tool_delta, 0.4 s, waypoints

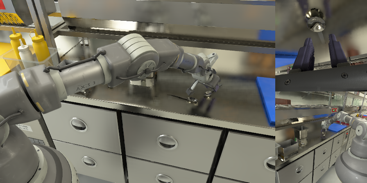R 321 576 786, 49 75 44, -67 0 74, 30. Camera 609, -2 60 80, 100 3 0

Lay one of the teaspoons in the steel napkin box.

R500498514500501500500
